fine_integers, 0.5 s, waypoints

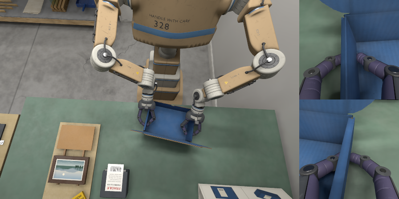R 523 -111 23, 82 -2 -58, -3 -100 0, 3, tips 0 -13 144, 0 6 145. L 559 134 23, 72 -7 -69, -15 -99 -6, 14, tips 0 19 144, 0 -11 144. Base. Camera 623 -84 824, -29 -2 -96, -7 100 1
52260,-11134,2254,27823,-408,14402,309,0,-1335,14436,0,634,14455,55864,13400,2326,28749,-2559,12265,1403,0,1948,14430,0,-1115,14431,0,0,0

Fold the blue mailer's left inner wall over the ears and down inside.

52266,-11268,2006,27725,-400,14429,0,0,702,13441,0,-1964,12955,55820,13547,2336,28438,-2271,12044,0,0,1257,14238,0,34,14020,2,-3,1
